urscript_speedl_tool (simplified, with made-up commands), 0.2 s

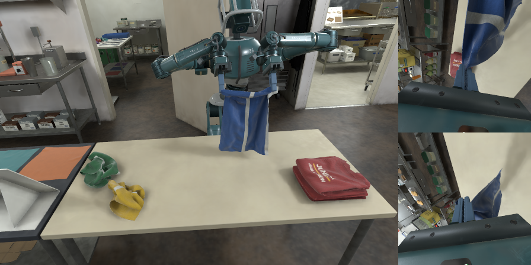R 79 352 890, 2 82 -58, -3 58 81, 2. L 298 361 899, 3 83 -56, -3 56 83, 4. Base. Camera 1524, -3 53 85, 100 5 0

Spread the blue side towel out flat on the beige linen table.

right: speedl(in_tool([0.000, 0.000, 0.000, 0.00, 0.00, 0.00]), a=5)
right: rq_move(255)
left: speedl(in_tool([0.000, 0.000, 0.000, 0.00, 0.00, 0.00]), a=5)
left: rq_move(241)
set_base([0.010, 0.041, 0.00])
